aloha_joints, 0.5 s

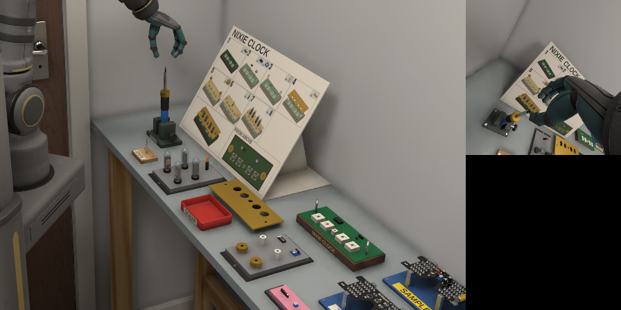R joints 11 3 -5 106 -32 46 57, 467 -181 1035, 0 0 -100, 56 -83 0, 31, tips 13 17 105, 20 61 105, 5 62 105. Torso joints 510. Camera -1170 -741 1659, 87 20 -46, 25 -97 6
[0.200, 0.052, -0.093, 1.848, -0.556, 0.797, 0.987, 0.39, 0.013, 0.017, 0.105, 0.020, 0.061, 0.105, 0.005, 0.062, 0.105, 0.510]

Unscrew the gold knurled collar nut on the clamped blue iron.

[0.146, 0.176, -0.106, 1.899, -0.726, 0.821, 1.424, 0.39, 0.012, 0.017, 0.105, 0.020, 0.061, 0.105, 0.005, 0.061, 0.105, 0.510]
